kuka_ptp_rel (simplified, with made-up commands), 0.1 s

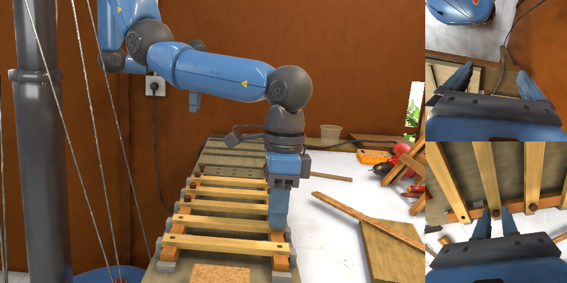R joints 44 25 60 0 -85 -31, 440 -559 76, 0 1 -100, 22 98 1, 25. L joints 18 -9 114 0 -105 -30, 364 304 137, 0 -1 -100, 21 98 -1, 94. Torso joints 814. Base. Camera 241 -1128 349, 13 96 -24, 99 -13 4

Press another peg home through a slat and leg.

R: PTP_REL {A1 -0.15, A2 -0.53, A3 2.91, A4 0.00, A5 -2.38, A6 0.16}
